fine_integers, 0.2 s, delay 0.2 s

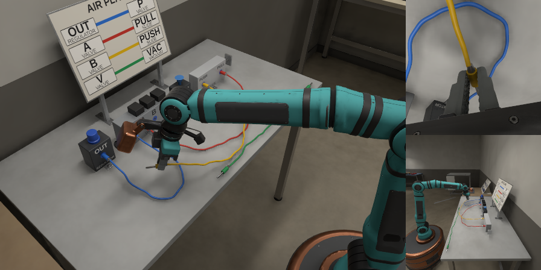R 694 303 953, 19 24 -95, -77 64 1, 13. Camera 174 725 1697, 47 -55 -69, -77 -64 -1
69398,30338,95250,-12151,25896,1977,1262

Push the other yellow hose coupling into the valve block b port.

74409,23674,95355,-7383,27468,1101,0
